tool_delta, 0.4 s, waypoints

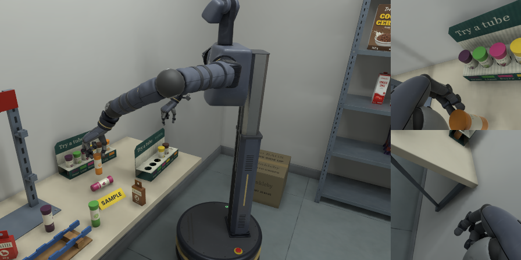R -145 659 1660, 0 100 0, -79 0 -62, 34, tips 15 13 124, 15 80 125, 7 43 75, -10 40 66, -21 39 59. L -392 571 1045, 8 100 -5, 99 -8 8, 26, tips 15 -24 124, 24 -64 126, 6 -66 125, -10 -41 57, -22 -41 51. Base. Camera 1502, 1 39 92, 100 -4 0

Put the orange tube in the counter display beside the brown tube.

R500500500t500500500m500500499r500500500l500500500 L482550488497503462485t501488497i499507498m500505498r499499499l500500500 B500500500
